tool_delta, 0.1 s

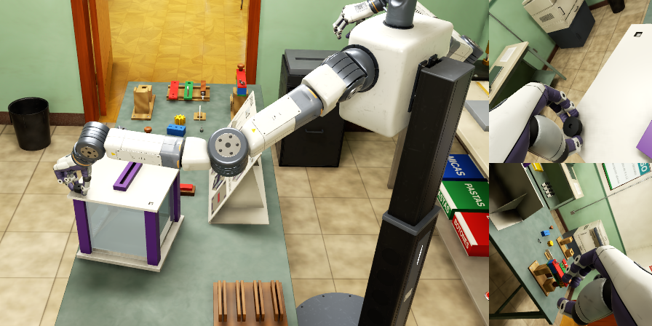R 398 710 1978, -25 90 36, -95 -15 -28, 22, tips 15 28 124, 24 65 125, 6 66 125, -10 41 66, -21 39 59. L -398 895 1223, 0 100 0, 80 0 -60, 25, tips 13 -28 124, 24 -68 125, 6 -67 124, -10 -43 56, -22 -42 51. Base. Camera 1134, 3 54 84, 100 -5 0

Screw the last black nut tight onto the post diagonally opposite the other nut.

R500500500500500500501t500499500i500500500m500501500r500500500l500500500 L502500501499500500517t502510500i500491500m500490501r500501502l500500503 B500500500
